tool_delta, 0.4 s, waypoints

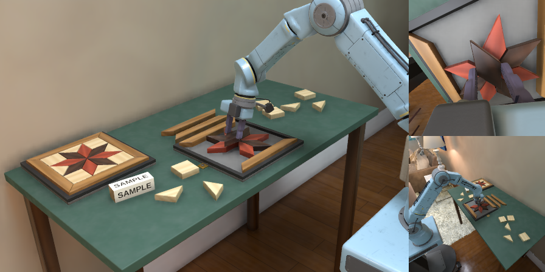R 76 593 1218, -19 97 -15, -61 0 79, 40. Base. Camera 659, -2 44 90, 100 4 0

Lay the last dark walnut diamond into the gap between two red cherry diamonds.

R519477511503500487490 B500500500
